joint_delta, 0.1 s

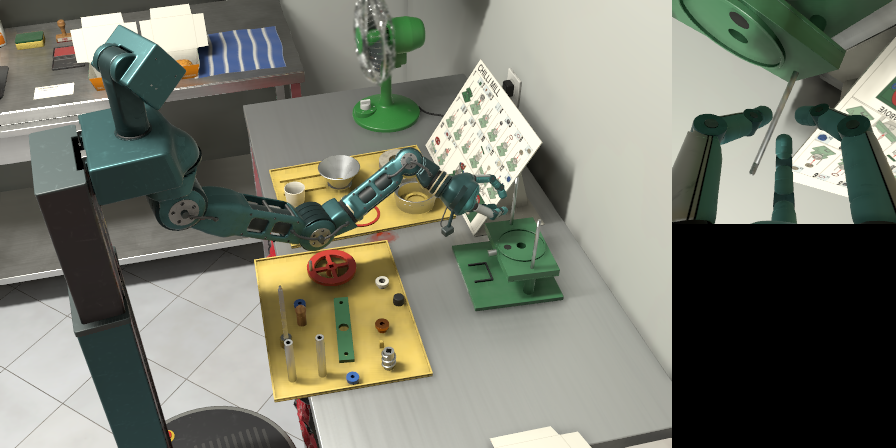R joints -6 51 67 -50 -73 -60, 805 -27 161, 87 -5 -50, 8 100 4, 27, tips 0 -22 152, 19 11 152, -19 11 152. Torso joints 594. Base. Camera -1 -1308 1356, 23 73 -64, 94 -33 -4

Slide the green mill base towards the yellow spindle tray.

R503522433490530536501t500500500i500500500m500500500 B500500500
